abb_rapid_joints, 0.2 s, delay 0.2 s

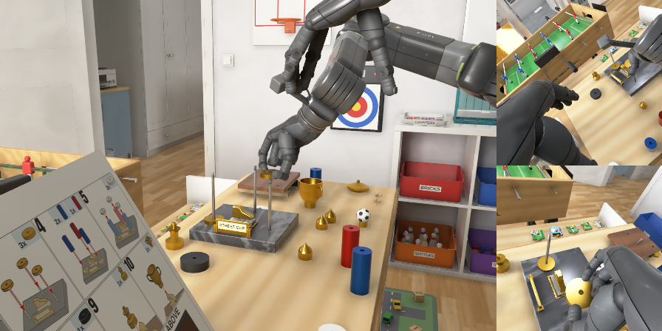R joints 123 43 -119 119 63 -92 152, 518 -241 881, 32 12 -94, 34 -94 0, 21, tips 17 22 106, 17 71 108, 6 45 64, -10 41 58, -22 41 52. L joints 114 33 -69 107 92 -82 46, 449 25 1080, -9 -11 -99, -82 58 0, 96, tips 15 12 123, 21 -106 124, 4 -106 125, -13 -107 122, -28 -104 102. Torso joints 190. Base. Camera 596 604 1125, -4 -97 -25, -100 5 0
T_ROB_R: MoveAbsJ [122.6,43.0,-119.1,119.1,63.1,-91.6,152.4], vmax, fine, tool0;
T_ROB_R: g_MoveTo 21.2;
T_ROB_R: Set_thumb [16.8,21.7,106.5];
T_ROB_R: Set_index [16.7,71.1,107.8];
T_ROB_R: Set_middle [6.1,44.6,64.0];
T_ROB_R: Set_ring [-10.3,41.4,57.8];
T_ROB_R: Set_little [-21.5,41.2,52.4];
T_ROB_L: MoveAbsJ [114.4,33.4,-68.8,107.0,92.2,-81.9,45.5], vmax, fine, tool0;
T_ROB_L: g_MoveTo 96.0;
T_ROB_L: Set_thumb [15.1,12.0,123.1];
T_ROB_L: Set_index [21.1,-105.7,124.2];
T_ROB_L: Set_middle [4.0,-106.2,125.3];
T_ROB_L: Set_ring [-12.5,-106.9,121.6];
T_ROB_L: Set_little [-28.1,-104.4,102.2];
Set_torso [189.6];
Set_base [0.0,0.0,0.0];

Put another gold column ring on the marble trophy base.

T_ROB_R: MoveAbsJ [121.6,43.0,-119.2,119.0,62.7,-91.2,153.4], vmax, fine, tool0;
T_ROB_R: g_MoveTo 6.0;
T_ROB_R: Set_thumb [17.0,25.1,105.5];
T_ROB_R: Set_index [17.2,66.2,106.5];
T_ROB_R: Set_middle [6.1,44.2,64.2];
T_ROB_R: Set_ring [-9.7,40.9,58.3];
T_ROB_R: Set_little [-20.9,41.1,52.3];
Set_base [0.0,-0.1,0.0];
